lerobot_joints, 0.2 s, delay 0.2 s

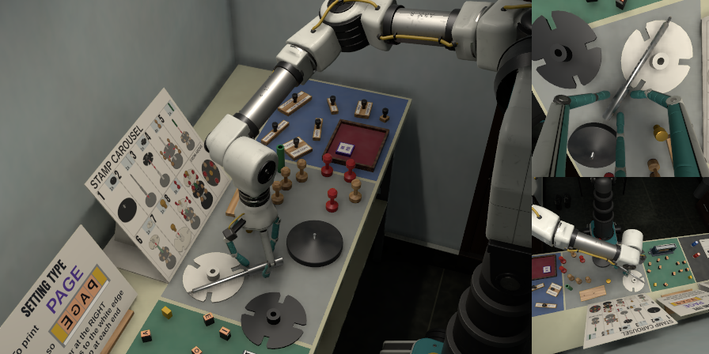R joints 84 16 -106 86 -99 71 -65, 483 45 19, 0 0 -100, 73 -68 0, 46, tips 0 -29 199, 25 14 200, -26 15 199. Torso joints 308. Base. Camera 74 830 1140, 31 -64 -70, -91 -40 -4
{"j1.pos": 83.7, "j2.pos": 16.4, "j3.pos": -106.2, "j4.pos": 85.7, "j5.pos": -99.2, "j6.pos": 70.5, "j7.pos": -64.8, "grip.pos": 26, "thumb_x.pos": 0.0, "thumb_y.pos": -29.3, "thumb_z.pos": 199.5, "index_x.pos": 24.9, "index_y.pos": 14.4, "index_z.pos": 199.8, "middle_x.pos": -25.5, "middle_y.pos": 14.8, "middle_z.pos": 199.4, "t1.pos": 307.8, "forward.pos": 0.0, "left.pos": 0.0, "turn_left.pos": 0.0}

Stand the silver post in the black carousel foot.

{"j1.pos": 83.3, "j2.pos": 16.3, "j3.pos": -106.4, "j4.pos": 85.4, "j5.pos": -99.6, "j6.pos": 70.1, "j7.pos": -64.7, "grip.pos": 26, "thumb_x.pos": 0.0, "thumb_y.pos": -29.3, "thumb_z.pos": 199.5, "index_x.pos": 25.1, "index_y.pos": 14.5, "index_z.pos": 199.8, "middle_x.pos": -25.9, "middle_y.pos": 14.5, "middle_z.pos": 199.3, "t1.pos": 307.8, "forward.pos": 0.0, "left.pos": -0.1, "turn_left.pos": 0.0}
